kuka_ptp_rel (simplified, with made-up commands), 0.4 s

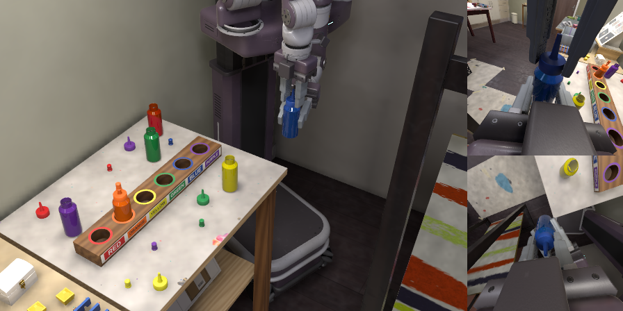R joints 11 4 33 115 0 28 68, 347 -248 275, 0 0 -100, -98 -19 0, 33. L joints -56 56 22 106 -1 -80 0, 347 -248 212, 52 -82 -26, -84 -54 0, 42. Torso joints 836. Base. Camera 1171 -1065 997, -62 48 -62, 61 79 0

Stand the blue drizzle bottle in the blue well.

R: PTP_REL {A1 -0.12, A2 0.30, A3 -0.09, A4 -0.17, A5 -0.17, A6 0.40, A7 31.76}
R: GRIP(0.0)
L: GRIP(31.8)
